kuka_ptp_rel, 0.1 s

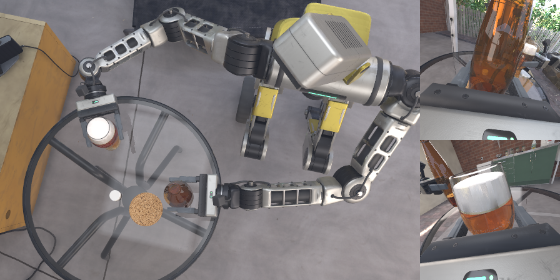R joints 142 136 -119 86 -43 69 -80, 320 -559 814, 90 43 -9, 44 -90 0, 81. L joints 60 -12 -71 70 -104 18 -23, 435 -330 854, 17 -98 -9, -99 -17 -1, 68. Torso joints 216. Camera 527 -203 2178, -19 -4 -98, -21 98 0

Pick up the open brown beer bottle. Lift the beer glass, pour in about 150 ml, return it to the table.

R: PTP_REL {A1 0.09, A2 0.11, A3 -0.20, A4 0.01, A5 -0.05, A6 -0.06, A7 -0.15}
R: GRIP(75.2)
L: PTP_REL {A1 0.01, A2 -0.03, A3 0.00, A4 -0.05, A5 0.06, A6 0.00, A7 -0.05}
L: GRIP(63.1)
